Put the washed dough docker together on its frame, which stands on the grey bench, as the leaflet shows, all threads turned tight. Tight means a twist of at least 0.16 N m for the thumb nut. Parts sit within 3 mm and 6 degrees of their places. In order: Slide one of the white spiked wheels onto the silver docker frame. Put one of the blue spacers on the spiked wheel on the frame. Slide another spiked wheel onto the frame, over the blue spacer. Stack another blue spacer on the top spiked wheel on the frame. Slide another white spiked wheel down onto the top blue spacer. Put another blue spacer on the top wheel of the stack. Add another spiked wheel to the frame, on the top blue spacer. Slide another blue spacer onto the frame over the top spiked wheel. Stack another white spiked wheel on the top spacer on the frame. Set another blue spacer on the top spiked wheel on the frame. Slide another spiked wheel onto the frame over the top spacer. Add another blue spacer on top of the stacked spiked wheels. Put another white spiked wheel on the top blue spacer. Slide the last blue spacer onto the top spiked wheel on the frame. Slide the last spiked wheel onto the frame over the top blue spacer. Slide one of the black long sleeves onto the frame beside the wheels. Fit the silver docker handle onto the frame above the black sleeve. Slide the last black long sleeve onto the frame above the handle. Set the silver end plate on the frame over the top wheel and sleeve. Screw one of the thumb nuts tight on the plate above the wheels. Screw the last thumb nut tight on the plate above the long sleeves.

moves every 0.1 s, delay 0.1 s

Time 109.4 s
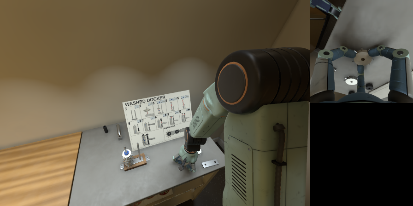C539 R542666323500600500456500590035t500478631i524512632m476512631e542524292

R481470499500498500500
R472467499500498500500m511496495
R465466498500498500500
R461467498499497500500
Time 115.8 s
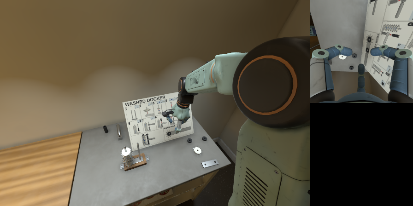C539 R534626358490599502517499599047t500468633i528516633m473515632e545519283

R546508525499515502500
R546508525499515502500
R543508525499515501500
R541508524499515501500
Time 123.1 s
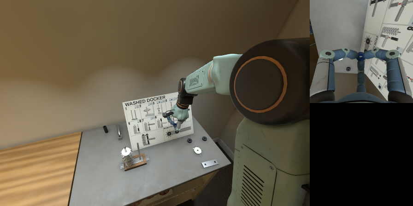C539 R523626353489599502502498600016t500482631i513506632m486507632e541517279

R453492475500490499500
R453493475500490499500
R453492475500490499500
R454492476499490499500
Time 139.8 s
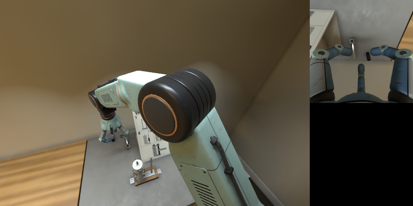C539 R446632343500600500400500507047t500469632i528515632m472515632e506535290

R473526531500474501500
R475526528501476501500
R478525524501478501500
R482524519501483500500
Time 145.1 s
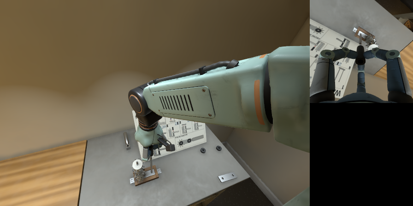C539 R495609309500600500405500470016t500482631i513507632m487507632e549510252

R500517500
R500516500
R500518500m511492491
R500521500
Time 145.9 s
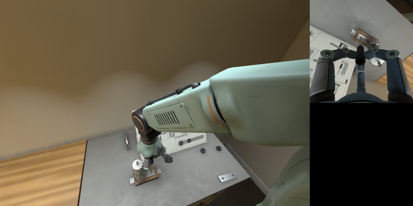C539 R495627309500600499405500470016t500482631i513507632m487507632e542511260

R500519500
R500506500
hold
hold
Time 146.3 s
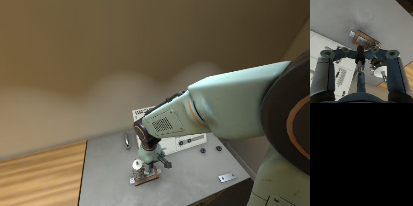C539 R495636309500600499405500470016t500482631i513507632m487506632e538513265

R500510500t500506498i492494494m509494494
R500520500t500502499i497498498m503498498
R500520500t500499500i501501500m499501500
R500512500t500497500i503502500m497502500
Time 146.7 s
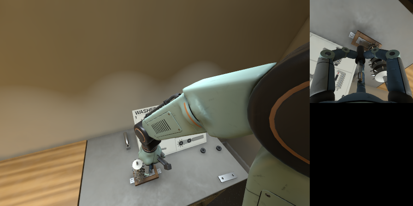C539 R495641309500600499405500470016t500481631i514506632m486507632e535514268

R500498500t500495500i504503500m496503500
R500483500t500485503i514509500m485509500
R500469500t500489501i512508501m488508501
R500460500t500493500
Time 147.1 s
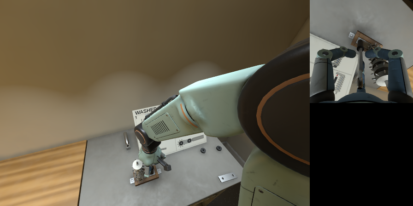C539 R495640309500600500405500470029t500475632i519510632m481510632e536514267

R499453500
R496454502m499501500
R482472511500502499500
R466494521500505499500
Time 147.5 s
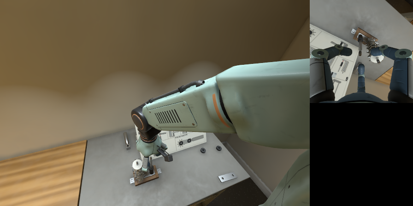C539 R494621310500600500405500470048t500468632i528516633m472516633e544511257

R457511526500505499500
R458519525500505500500
R460522524500505500500
R461523524501505500500
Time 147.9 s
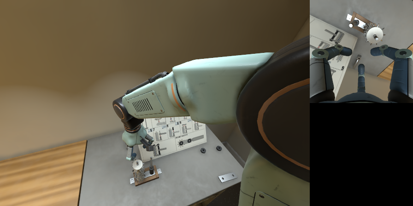C539 R476624321501600500403501478048t500468632i528516633m472516633e528517272

R460524526501504500500
R460525527501504501500
R464526528501502501500
R469527531500499501500
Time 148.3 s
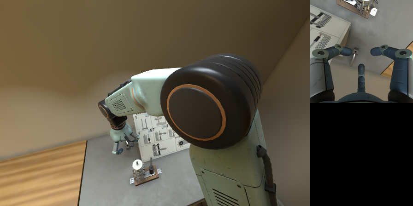C539 R461632330502600500401502483048t500468632i528516633m472516633e516525282

R478528536500495501500
R488530540500492501500
R496529540501490501500
R501528537501491502500
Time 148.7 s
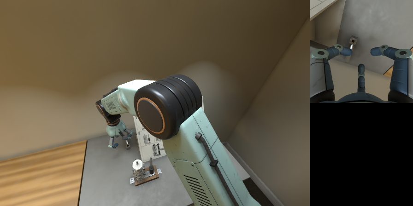C539 R451644345502600499403502477048t500468632i528516633m472516633e505538294

R503526530501492502500
R503525523500494501500
R502521513500496500500
R501516506
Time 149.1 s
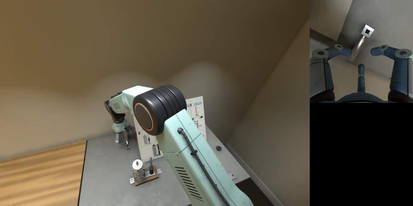C539 R452655359500600499406500466048t500468632i528516633m472516633e502549303

R501508502
hold
R500500500
hold
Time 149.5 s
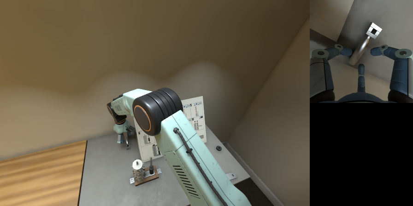C539 R452660360500600500407500464048t500468632i528516633m472516633e501552305

hold
R500511499t500511501i491495500m509495500
R500521499t500502500i497499499m503498499
R500520499t500502500i497498500m503498500
R500512500t500505500i496497500m505497500
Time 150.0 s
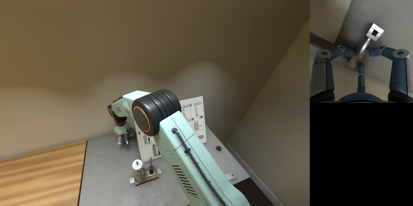C539 R452664360500600500407500464037t500474633i523513633m477513633e500554306

Rt500504499i497498499m503498499
Rt500504500i496498500m504498500
R500500500t500500499i498499499m502499499
Rt500503498i496497497m505497497
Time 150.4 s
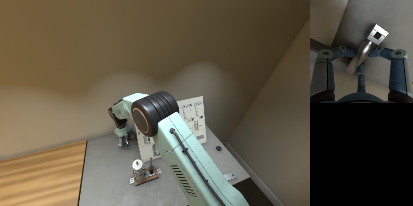C539 R452667360500600500407500464033t500475633i521512632m479512633e500556307

Rt500505497i493495495m507495495
R500499500
R500493499t500506497i494496497m506496497
R500485497500503500500t500507497
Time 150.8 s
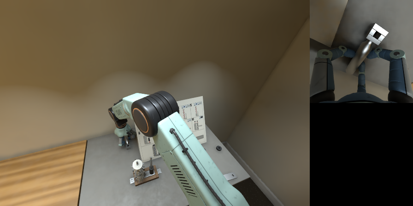C539 R452667360500600500407500464026t500476632i516511630m484511630e500555306

R499475489500512500500
R499468479500522500500m503496499
R502464469500529499500
R506465463500532498500t500505498i499497500m501496500
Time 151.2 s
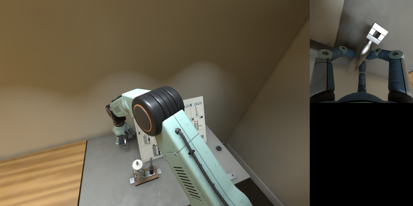C539 R452658355500600500402500481024t500476632i515511630m486511630e502548302

R512466460499532498500t500504498i500497500m500497499
R517467461499530499500m499497499
R522468463499527499500t500503499i501498500m498498500
R526469466499526499500t500502499i502499501m498499501
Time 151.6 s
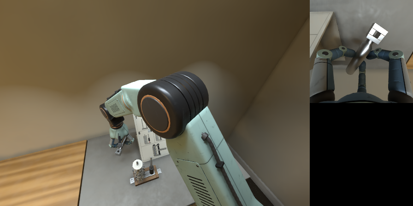C539 R457643339501600500404501527025t500476632i515511630m486511630e509533290

R532471471498525499500m498499501
R538473476498525499500
R544475482498526498500
R547477488498526498500
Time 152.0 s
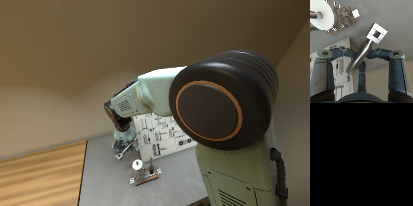C539 R470631326501600498421502561027t500476633i516512631m484512631e523520278

R546480491498525498500
R544482492498524498500i500498499
R538485494499520498500
R532487495499517498500
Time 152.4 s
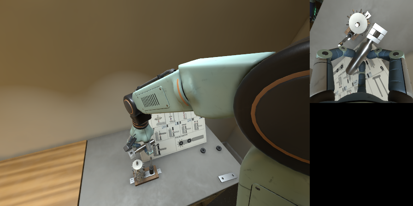C539 R489622321502600495449505586027t500476633i517512631m484512631e536514267

R524490496499513499500m500498499
R517493498500509499500t500503499i499498499m501498499
R509496499500504499500
Rm501498499
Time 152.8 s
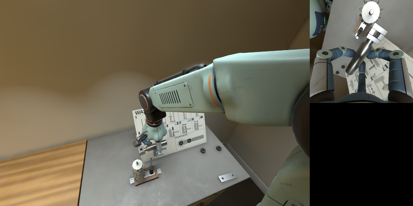C539 R500617319501600494468506595027t500475633i516512631m484511631e542512261

hold
hold
hold
hold
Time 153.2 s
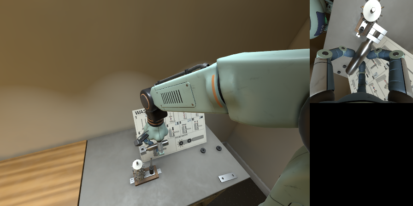C539 R501617319502600494469506595026t500475633i516512631m485511631e542511260

hold
R507502498499501501500
R514504495498501501500
R517505494497501502500
R515505494497500503500
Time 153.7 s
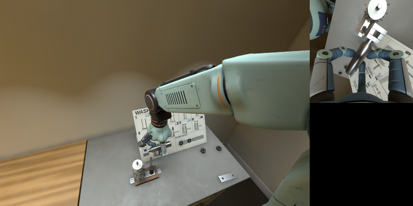C539 R505618317501600492469508595026t500475633i516512631m485511631e543511259

R512506496497500502500
R508506498498500501500
R504506499
R501506500
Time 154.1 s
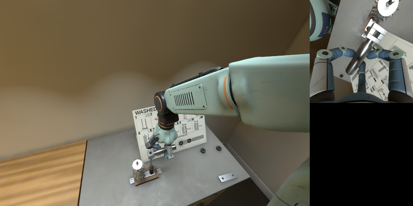C539 R510621316498599488469510595026t500475633i516512631m485511631e544511258

R500506500
R500507500
R500508500
R500508500
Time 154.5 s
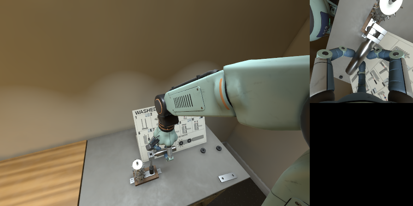C539 R510624316498599489469510595026t500475633i516512631m485511631e543511260

R500505499
hold
hold
hold
R500505501
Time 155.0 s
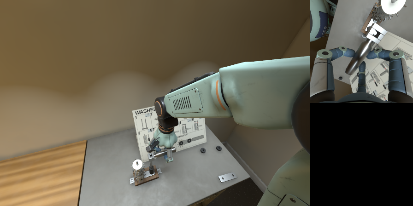C539 R510626316498599488469510595026t500475633i516512631m485511631e543512261

R500512501
R500521500
R500528500
R500531500
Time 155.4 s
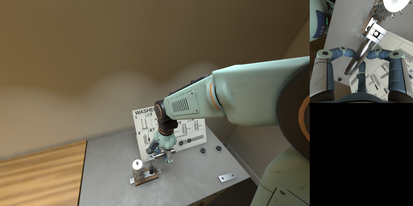C539 R510631316498599488469510595026t500475633i516511631m485511631e541512264

R500530500
R500526499
R500521500
R500516500
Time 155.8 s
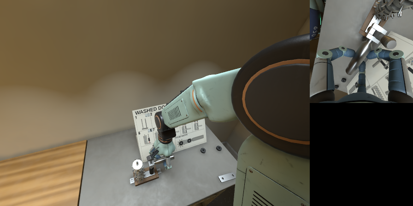C539 R510644316498599488469511595026t500475633i516511631m485511631e537515273

R500511500500501501500
hold
R500501500
hold
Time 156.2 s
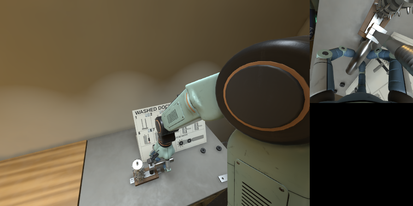C539 R509649316497599488470510595026t500475633i516511631m485511631e535517277

hold
Ri500498500m500498500
Rt500501500i500499500m500499500
Rt500499500i501501500m499501500
Rt500497500i503502500m497502500
Rt500495500i505503500m495503500
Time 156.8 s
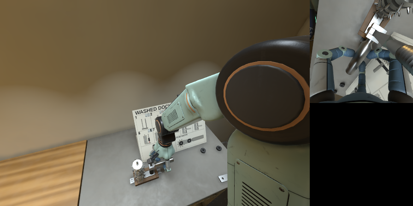C539 R509649316497599488470510595028t500474633i516512631m484512631e535517277

Rt500491500i510504501m490504501
Rt500494500m491503501
Rt500498499m493502501
hold
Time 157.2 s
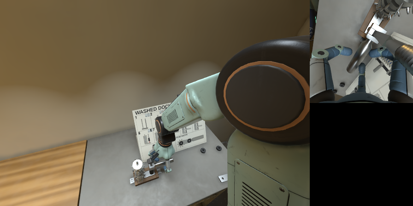C539 R509649316497599488470510595044t500467633i524515632m476515632e535517277

R500499500
R500497500
R500490500i501500500
R500480500
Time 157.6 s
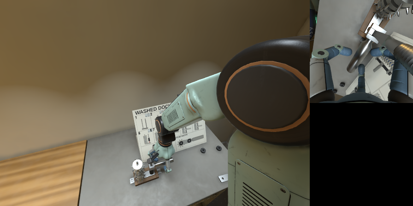C539 R510648316497599488470510595047t500468632i527516632m473516632e535517276

R500468500
R500458500
R500452500
R502450501500499500500
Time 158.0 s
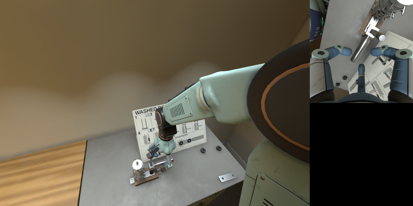C539 R509635316497599489470510595048t500468632i527516632m473516632e540513267

R513458508500496500500
R526471517500493501500
R537485525501490501500
R543496529502488501500
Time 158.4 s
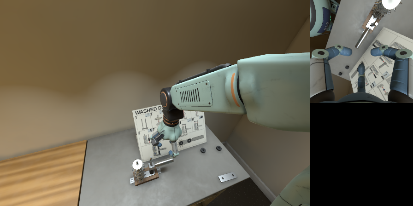C539 R515617319496599489465509593048t500468632i528516632m473516632e545511257

R544502529502488501500
R545504529502488501500
R545505530502488501500
R545505530502488501500
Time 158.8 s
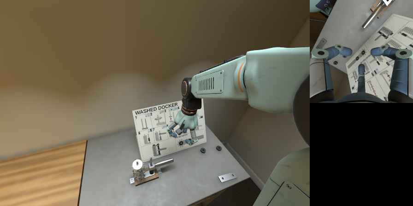C539 R534616331496599491449506586048t500468632i528516632m473516632e545512262

R546505530502487501500
R545505529503487501500
R544505530503488501500
R544505530503488501500
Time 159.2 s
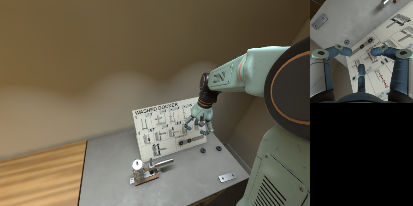C539 R553618344494600493433502575048t500468632i528516632m473516632e547514273

R544506531503487500500
R543507532503486500500
R539510535503483501500
R535512539503479501500
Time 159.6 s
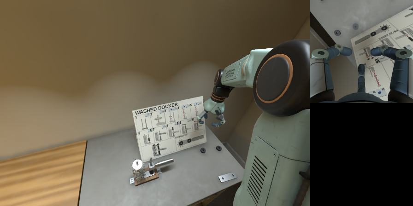C539 R572620357494600495420498561048t500468632i528516632m473516632e554520285

R527515542503473501500
R520518544503467501500
R515520546504463501500
R509520546504463501500
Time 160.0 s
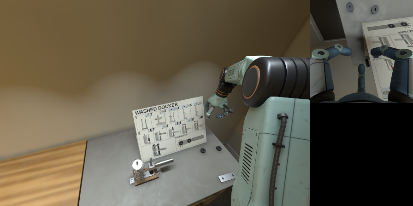C539 R584626375493600495403495525048t500468632i528516632m473516632e562531302

R500522546504465500500
R490524546504467500500
R478523542504469499500
R468523536505471499500
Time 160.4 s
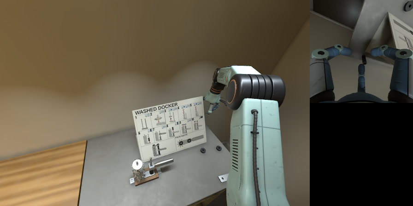C539 R584636397494600497406494467048t500468632i528516632m473516632e564551320

R461522528505473499500
R460520520504476498500
R465520512504481498500
R473520507504487498500
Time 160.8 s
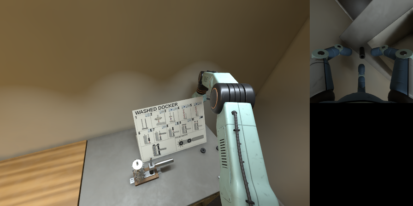C539 R571643407497600500423498437048t500468632i528516632m473516632e559558325

R483518503502492499500
R491515501501496500500
R497509500
hold
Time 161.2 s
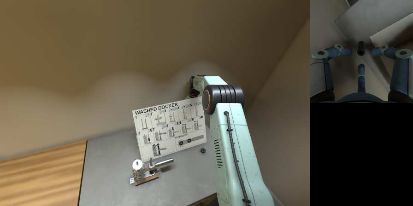C539 R563651409499600503432501426048t500468632i528516632m473516632e554559326

hold
hold
hold
R501510499t500512500i490494500m510494500
R502519499
